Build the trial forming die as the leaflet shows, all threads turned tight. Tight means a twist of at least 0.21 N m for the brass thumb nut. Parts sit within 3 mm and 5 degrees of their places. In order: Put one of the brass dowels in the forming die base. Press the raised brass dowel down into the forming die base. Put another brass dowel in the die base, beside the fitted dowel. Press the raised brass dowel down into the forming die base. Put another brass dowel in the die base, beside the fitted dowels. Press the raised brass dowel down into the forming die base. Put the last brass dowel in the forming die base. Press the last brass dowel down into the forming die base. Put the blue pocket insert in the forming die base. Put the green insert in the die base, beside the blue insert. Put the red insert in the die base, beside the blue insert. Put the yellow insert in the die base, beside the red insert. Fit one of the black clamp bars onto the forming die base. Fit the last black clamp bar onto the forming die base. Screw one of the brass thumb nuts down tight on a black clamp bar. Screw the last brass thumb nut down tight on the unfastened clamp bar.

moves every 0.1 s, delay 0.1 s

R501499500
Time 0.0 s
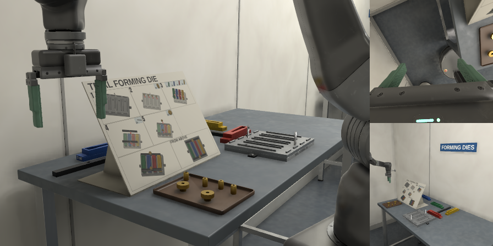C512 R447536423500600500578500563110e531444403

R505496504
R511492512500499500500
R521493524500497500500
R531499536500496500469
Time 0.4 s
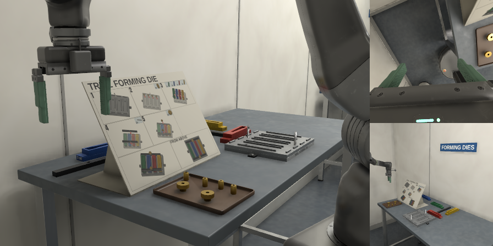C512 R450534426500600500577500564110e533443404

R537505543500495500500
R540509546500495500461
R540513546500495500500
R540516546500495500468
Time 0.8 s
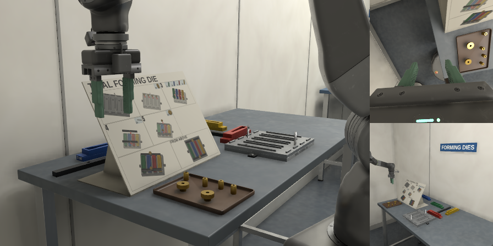C512 R466537445500600499572500569050e541439410

R539520545501495500500
R538522545501495500500
R537525543501495500500
R536528542500496500500
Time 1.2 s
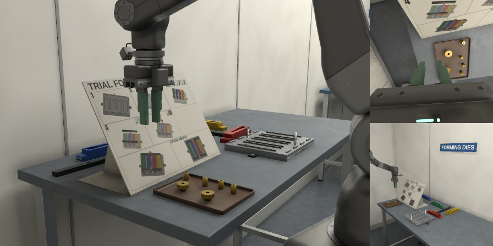C512 R482546464500600500567500575026e545438417

R534533540500496500500
R531538537501496499500
R526541530501496499500
R520543522
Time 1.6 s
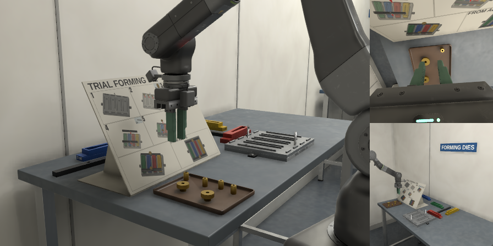C512 R496562481500600499562500579026e543441428

R513539514501499500500
R506529507
R503516501
R502506499
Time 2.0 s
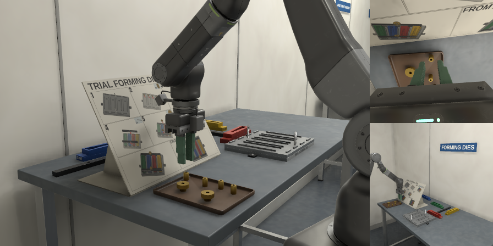C512 R500577486500600500560500580026e537448437

hold
hold
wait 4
R500504499
R500509499
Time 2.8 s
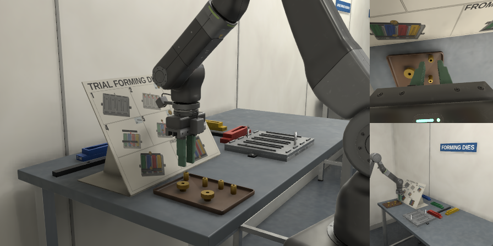C512 R501577486500600500560500580026e536448438

R500513499
R501513499
R501510500
R501506500
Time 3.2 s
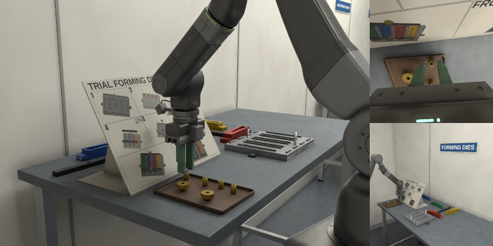C512 R500583486501600500560500580026e533451440

hold
R501500499
R501499499500499501474
hold
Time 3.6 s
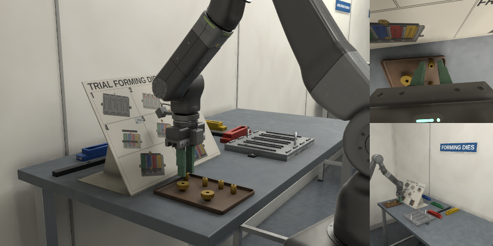C512 R500584486500600500560500580026e533451441

R501500500500500500500
hold
hold
hold
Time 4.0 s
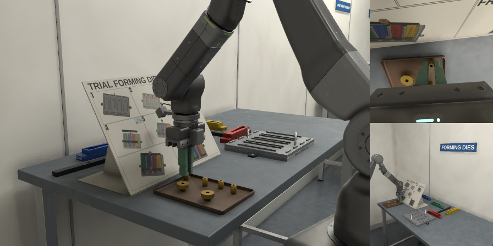C512 R500584486500600500560500580012e533451441

R505492506
R511483514
R521480528
R529482541
R535485550
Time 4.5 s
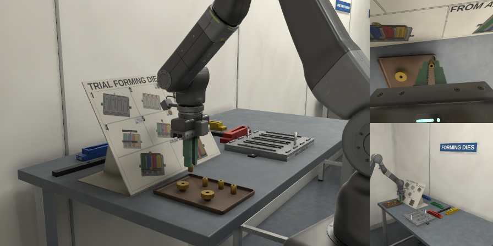C512 R505579493500600500560500580012e537449442

R537488552
R537492552
R537494552
R537496552
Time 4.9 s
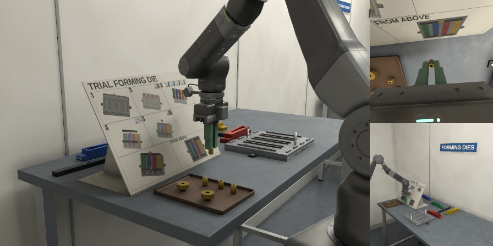C512 R520574515500600500560501580012e546451453

R537498553
R536500553
R536502552
R534504548
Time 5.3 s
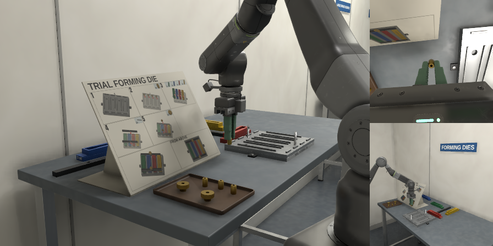C512 R538573541500600499560501580012e554460470

R530507542
R522509530
R513510519
R506506508
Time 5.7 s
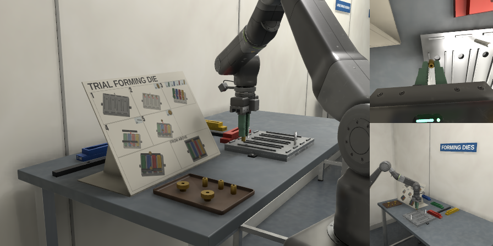C512 R550577557500600500560501580012e558469480

hold
hold
R499499498
hold
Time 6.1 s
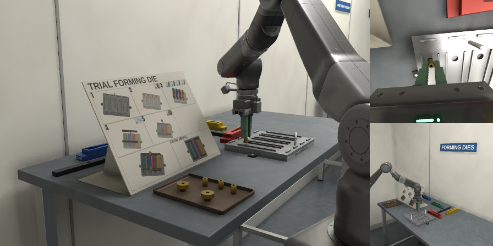C512 R551578559500600500560500580012e558469481

hold
R499499498
hold
R499499498
hold
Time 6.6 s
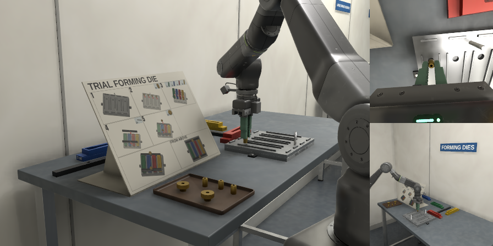C512 R550578558500600500560500580012e558469481

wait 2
R500500498
R500502498
R500504498
R500505499
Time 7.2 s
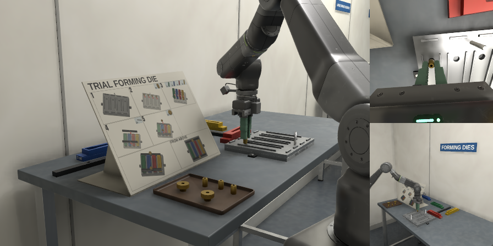C512 R550579558500600500560500580012e558469481

R500505499
R500505499
R500504499
hold
